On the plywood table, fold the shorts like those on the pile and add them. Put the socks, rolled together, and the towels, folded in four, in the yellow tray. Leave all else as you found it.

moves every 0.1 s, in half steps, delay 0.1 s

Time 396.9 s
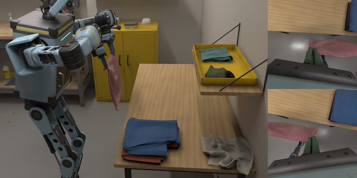C527 R454658617524597508530500405003e430609536 L461657677525597493472500404006e453620756

R490588502e509540504 L490588500501500506500
R492586502499500504500 L492586500501500506500
R494570501499500504500 L494572501501500504500
R502552498 L500552500500500502500
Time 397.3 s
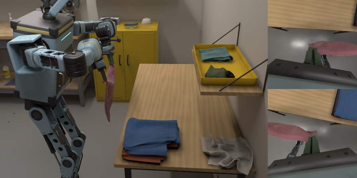C527 R452675617521598506530500405003e432618537 L459676677521598494472500404006e452630757

R522530497501500496500 L522530497499500496500
R546514494503500487500 L546514494497500486500e497502505
R570504492506498482500 L570504492494500483500e497496505
R584502491506500482500 L584500491494500483500e500498502
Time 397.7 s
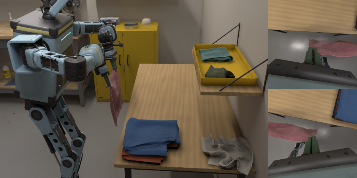C527 R461680616528596509530500405003e431621536 L468680676528596492472500404006e452632757

R586502489505500485500 L586502491494500485500e503502497
R580500490503500487500 L580500490497500486500e505502493
R578498490503500487500 L578498490497500486500e504500491
R576498491505500487500 L576500491495500487500
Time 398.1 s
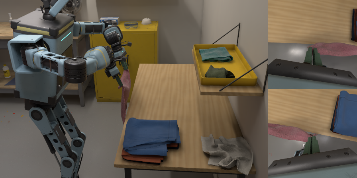C527 R479680614538592511530500405003e431622536 L486680674538592489472500404006e453632756

R576500491505500487500 L574502491495500489500
R574500491503500487500e508502508 L572500490497500488500
R572502492502500489500 L572500490497500488500
R568504493502500491500 L568504493498500490500
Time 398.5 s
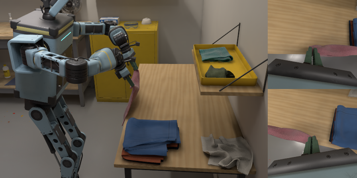C527 R495680612545588514530500405003e433623538 L502680673545588487472500404006e454633753

R564508494502498491500 L564508494496500491500
R562512492502500491500 L562512492496500491500e506502482
R562514492504500491500 L562516492498500492500
R560516493502500491500 L562516492498500492500
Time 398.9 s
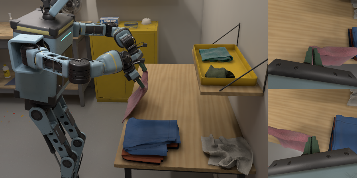C527 R509682611551585516530500405003e435626541 L516682671551585485472500404006e456634748

R560522493502500491500 L560522493498500492500
R562522494502500491500 L560520493498500490500
R564526492502500491500e516514525 L562526492496500491500
R566532491502500491500 L566534493496500493500
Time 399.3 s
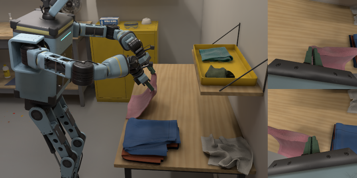C527 R523688609555581517530500405003e438630547 L529688669556581484472500404006e458638743

R570542492503500493500 L570542492498500492500e509518459
R572546492502500491500 L574544491498500490500e509518451
R568548491502500491500 L568548491498500490500e507522449
R560550493502500491500 L560550493498500492500
